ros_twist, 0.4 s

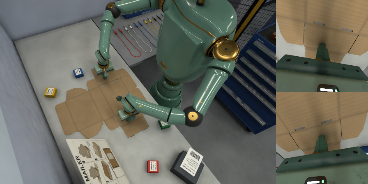R 476 -167 15, 1 -1 -100, 100 -1 1, 0. L 474 171 15, 0 -1 -100, -100 0 0, 0. Base. Camera 697 507 945, -33 -43 -84, -87 48 10

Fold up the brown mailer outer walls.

right_twist: {linear: {x: 0.057, y: -0.029, z: 0.064}, angular: {x: -0.07, y: 0.00, z: 0.02}}
right_gripper: {position: 0.000}
left_twist: {linear: {x: 0.053, y: 0.027, z: 0.064}, angular: {x: 0.09, y: 0.00, z: 0.00}}
left_gripper: {position: 0.000}
cmd_vel: {linear: {x: 0.000, y: 0.000}, angular: {z: 0.000}}
